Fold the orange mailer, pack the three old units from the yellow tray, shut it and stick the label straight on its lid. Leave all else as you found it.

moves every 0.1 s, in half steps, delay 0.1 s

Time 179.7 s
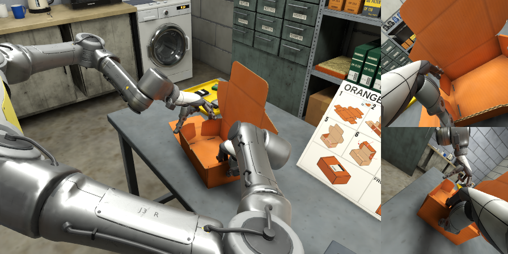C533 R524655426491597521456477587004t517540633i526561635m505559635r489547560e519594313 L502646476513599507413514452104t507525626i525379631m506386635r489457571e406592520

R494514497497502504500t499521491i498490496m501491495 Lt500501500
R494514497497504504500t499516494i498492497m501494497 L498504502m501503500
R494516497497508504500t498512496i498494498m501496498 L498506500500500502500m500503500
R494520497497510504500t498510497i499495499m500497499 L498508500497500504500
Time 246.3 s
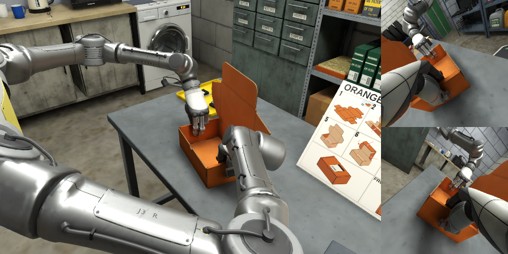C533 R524655426493597522460477589004t517539634i525559635m506559634r489548561e518594312 L501655479503600494463507593004t517458633i525438635m508438635r489452560e408592519

Rt503529487 L497498506483498494500t493475488e492514501
Rt503529487 Lt493475488
Rt503529487 Lt493475488
Rt503529487 Lt492475488
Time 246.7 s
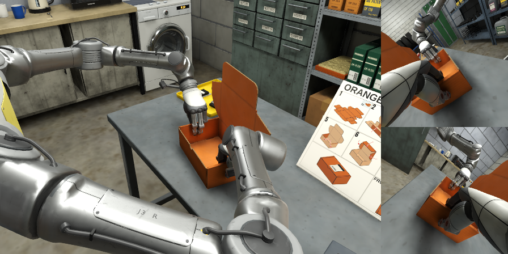C533 R524655426493597522460477589004t517539634i525559635m506559634r489548560e519595312 L501654479509598482464520591004t517459633i525439635m508438635r489452561e405596519

Rt503529487 Lt492475488i498511495
Rt503529487 Lt492475488
Rt503529487 Lt492475489
Rt503529487 Lt491479492i499508497m499509496
Rt503529487 L499502504496500501500t493484494i500505498m499506497
Rt503529487 L499506504t494488496i500503499m499504498
Rt503529487 L500510502496498501500t495491497i499502499m499503498
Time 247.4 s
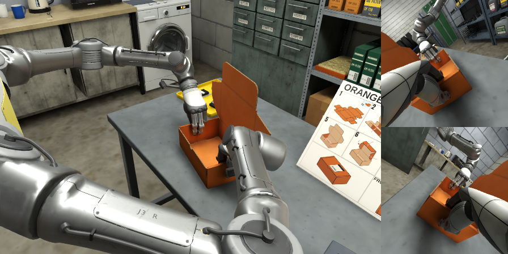C533 R524655426493597522460477589004t517539634i525559635m506559634r489548561e519595312 L501654479508598482464520591005t517459633i526438635m507438635r489453561e406596519

Rt503529487 L500512500496498499500t496493498i499501500m500502499
Rt503529487 L500516500t496494498
Rt503529487 L500520498496498501500t496494499i500501500m500501499
Rt503529487 L500522498496498501500t497495498
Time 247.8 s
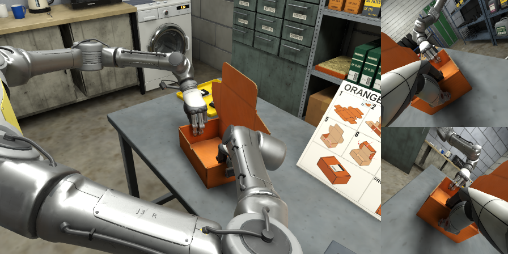C533 R523655426493597521460478589004t517539634i525559635m506559634r489548561e519595312 L502655479509598481464521591006t517460633i525438635m507438635r489453561e405597519

Rt503529487 L498524500t500494498r500501500
Rt503529487 Lr500501501
Rt503529487 L498522500t500494499
Rt503529487 Lt500494499r500502502
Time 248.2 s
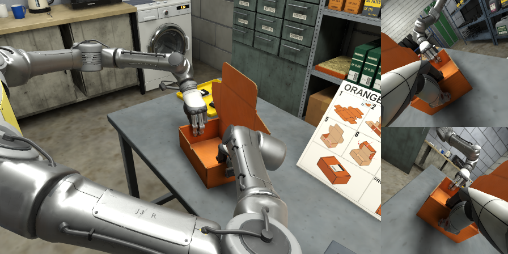C533 R523655426493597521460477589004t517539634i525559635m506559634r489548561e519595312 L502655479510598481464522591007t517461634i525438635m507438634r489453560e405598519

Rt503529487 Lt500494499
Rt503529487 Lt500494499
R497522495t502522491i499491496m500490495 Lt500496499
R497516495t501508498i500497499m500497499r500499500 L498514500t500499500r500500501
R497510495497504506500t500499500i499500500m499500500r500500501 L498508502t500501500i500499500m500499500r500499500
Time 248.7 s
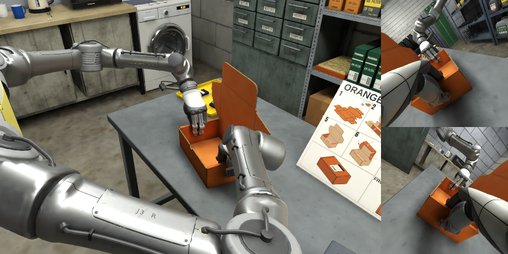C533 R523655426493597521460478589004t517539634i525560635m507559635r489548561e519595312 L502655479511597481464522591007t516462634i525438635m507438634r489454561e405598519

R496500497i499501500m499501500r500500501 L498500502
R496492499499504504500r501500500 L497492504t500501500i500499500m500499500
R496484499t500499500i500500499m500500499r500500499 L497484504i500498500m500499500r500501500
R494480499500502502500t500497500i500502500m500502499 L495480503t500503500i500497500m500497500
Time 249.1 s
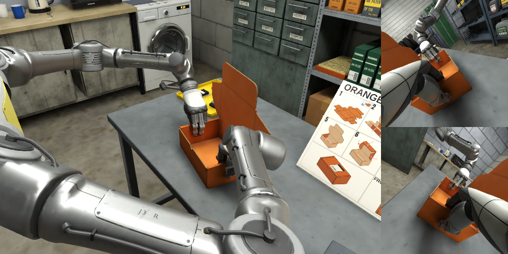C533 R523654426491597521463478590008t516537634i524562635m506561635r489548561e519593311 L502654479509598480463522590010t516463634i526437635m507436635r489453561e405597519

R494478501t499493500i500507500m500508499r500498503 L494480503t499507500i500493500m500492500r500502503
R496474501t499493500i501510500m501511500r500497506 L496478501m500491500r500501505
R498464500t499496500i501507500m501507500r500497507 L498466500m500495500r500501506e508478501
R501454496500502500500m501503501r500498506 L498454502r500501505e506474503
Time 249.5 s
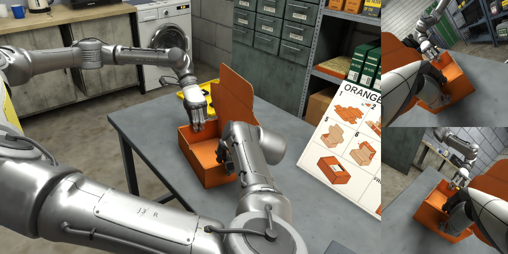C533 R523650426491597520463477590021t515531634i525568635m506569634r489546564e519592311 L501650480509597480463522590023t515469634i525430635m507429635r489455564e404595520

R502448488500506500500r501499504 L492448511500494500500r500502504e493470509
R503448476500512500500 L485448522498488500500i500499501r500501503e478468515
R509448461502520500500r500500502 L477446535498480498500
R513452447502526500500i500500501 L471450547498474498500m500501500
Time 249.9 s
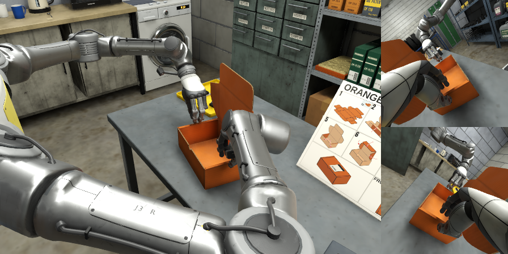C533 R524638422492597521469477592026t515530634i525571635m507572635r490544570e518583303 L500638483510597480458523588026t515470634i526428636m507427635r489457571e398587524

R516456442502528500500 L469456550498472500500
R514460445500528500500e474454438 L471460549498474500500
R512468459500522500500 L478470539498478500500
R506478473500514500500 L484480526498484500500
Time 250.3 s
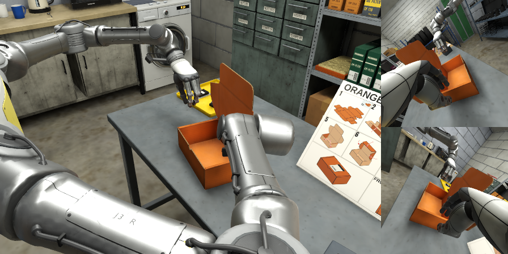C533 R528630411496597523487476596026t515530634i525572636m507572635r489544572e513575292 L495630492514597481443524579026t515470634i526428636m507428635r489456571e388582528

R502492486 L492490513
R499498496500502500500
L498500502
hold
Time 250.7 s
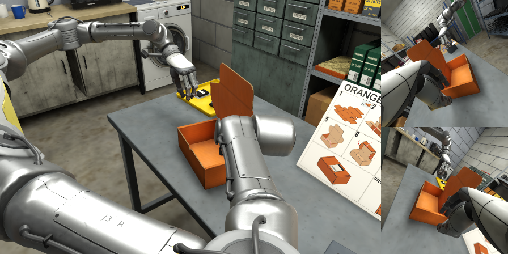C533 R529627407497597524493476597026t515530634i525572636m507572635r489544572e511572288 L493627496516597482437524574026t515470634i526428636m507428635r489456571e385580529

hold
hold
hold
R496500501 L496500499
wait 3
Le508514497
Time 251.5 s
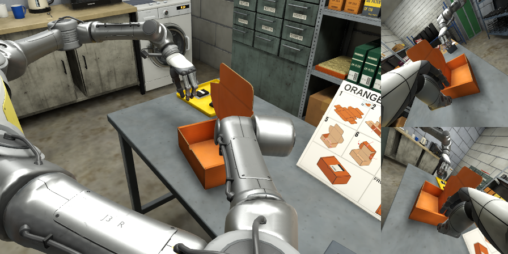C533 R529627407497597524493476597026t515530634i525572636m507572635r489544572e511572288 L493627496516597482437524574026t515470634i526428636m507428635r489456571e384580529

Le505544495
Le507566491
Le508574487
Le515576482
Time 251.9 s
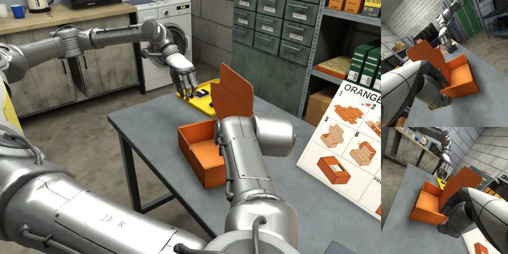C533 R529627407497597524493476597026t515530634i525572636m507572635r489544572e511572288 L493627496516597481438524574026t515470634i526428636m507428635r489456571e384592527

Le519580476
Le524580471
Le527574467
Le522550475
